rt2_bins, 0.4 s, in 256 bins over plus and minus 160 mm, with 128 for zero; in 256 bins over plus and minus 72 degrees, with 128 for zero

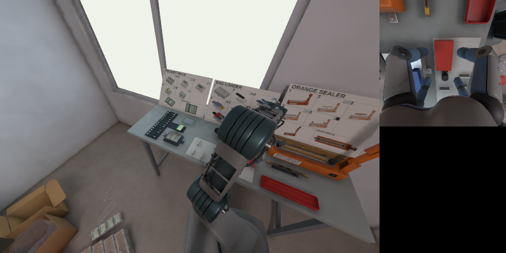R 442 -84 941, 1 0 -100, -46 89 0, 93, tips 0 -56 157, 56 0 157, 0 56 158, -56 0 158. Base. Camera 20 176 1520, 69 11 -71, 15 -99 0

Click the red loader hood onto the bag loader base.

0 127 128 128 128 128 128 105 128 128 128 128 128 128 128 128 128 128 128 128 128 128 128
